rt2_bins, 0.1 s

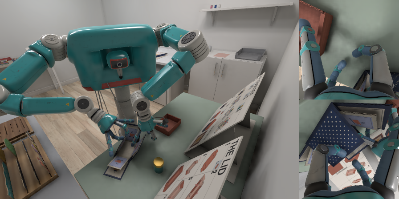R 398 -42 77, 44 62 -65, 38 53 76, 22, tips 0 -17 111, 97 0 108, 0 18 111, -95 0 110. L 372 77 15, -2 17 -98, 98 17 1, 22, tips 0 18 111, 92 0 112, 0 -18 111, -96 0 109. Base. Camera 829 -44 508, -82 23 -52, 30 95 -5

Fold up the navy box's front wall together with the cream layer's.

0 128 128 128 128 128 128 211 128 127 128 128 128 128 128 128 128 128 128 128 128 128 128 128 128 128 210 128 128 128 128 128 128 128 128 128 128 128 128 128 128 128
